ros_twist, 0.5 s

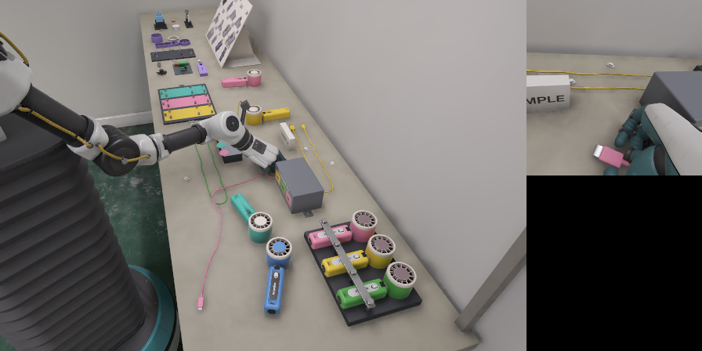R 609 -290 -4, 34 15 -93, 40 -91 0, 13, tips 17 27 106, 18 67 108, 6 43 74, -10 40 66, -21 39 60. Base. Camera -53 -886 729, 55 51 -66, 69 -72 1

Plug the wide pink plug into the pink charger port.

twist: {linear: {x: 0.000, y: 0.000, z: -0.001}, angular: {x: 0.00, y: 0.00, z: 0.00}}
gripper: {position: 0.004}
thumb: {thumb_x: 0.000, thumb_y: 0.010, thumb_z: -0.001}
index: {index_x: 0.001, index_y: -0.018, index_z: 0.000}
middle: {middle_x: 0.000, middle_y: 0.000, middle_z: 0.000}
ring: {ring_x: 0.000, ring_y: 0.000, ring_z: 0.000}
little: {little_x: 0.000, little_y: 0.000, little_z: 0.000}
cmd_vel: {linear: {x: 0.000, y: 0.000}, angular: {z: 0.000}}
